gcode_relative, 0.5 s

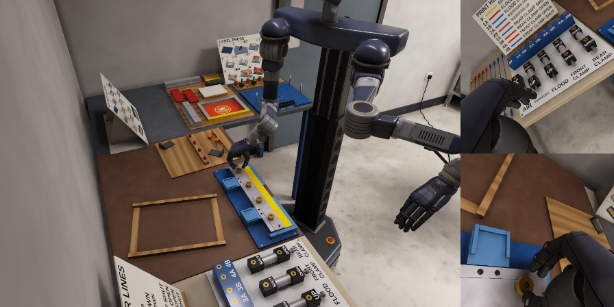R 389 -134 77, 0 -1 -100, 62 -79 0, 25, tips 16 28 123, 23 68 125, 6 68 124, -10 40 65, -21 39 59. L 401 560 273, 0 0 -100, -92 38 0, 96, tips 15 12 123, 21 -106 124, 4 -106 125, -13 -107 122, -28 -104 102. Base. Camera 1257 632 1014, -58 -55 -60, -68 73 -1

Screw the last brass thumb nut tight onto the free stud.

T1 G91 G1 X0.0 Y-0.3 Z1.7 A0.3 B-0.1 C32.8 S33.3
T1 M100 (index) 0.5 1.1 0.0
T2 G91 G1 X-0.4 Y-0.2 Z0.2
